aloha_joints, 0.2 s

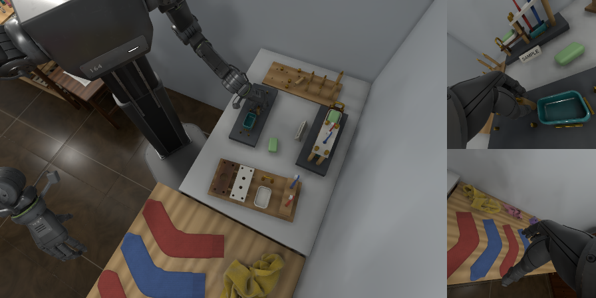R joints -30 129 2 125 46 -28 89, 470 -320 336, 0 0 -100, 100 0 0, 81, tips 13 -10 103, 18 89 104, 3 90 105, -11 90 102, -24 88 86. L joints -28 13 10 113 -16 -66 60, 306 387 64, -1 1 -100, -56 -83 -1, 13, tips 12 -25 104, 20 -49 106, 5 -51 106, -9 -36 47, -18 -35 42. Torso joints 921. Base. Camera 748 12 978, -37 15 -92, 54 84 -8
[-0.495, 0.223, 0.177, 1.977, -0.284, -1.147, 1.047, 0.16, 0.012, -0.025, 0.104, 0.020, -0.049, 0.106, 0.005, -0.051, 0.106, -0.009, -0.036, 0.047, -0.018, -0.035, 0.042, -0.528, 2.246, 0.036, 2.178, 0.809, -0.481, 1.548, 1.00, 0.013, -0.010, 0.103, 0.018, 0.089, 0.104, 0.003, 0.090, 0.105, -0.011, 0.090, 0.102, -0.024, 0.088, 0.086, 0.921, 0.000, 0.000, 0.000]

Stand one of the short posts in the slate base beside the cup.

[-0.507, 0.231, 0.192, 2.040, -0.261, -1.197, 1.025, 0.16, 0.012, -0.023, 0.104, 0.020, -0.051, 0.106, 0.005, -0.053, 0.106, -0.009, -0.035, 0.047, -0.018, -0.035, 0.042, -0.526, 2.245, 0.035, 2.179, 0.808, -0.482, 1.548, 1.00, 0.013, -0.010, 0.103, 0.018, 0.089, 0.104, 0.003, 0.090, 0.105, -0.011, 0.090, 0.102, -0.024, 0.088, 0.086, 0.921, 0.000, 0.000, -0.001]
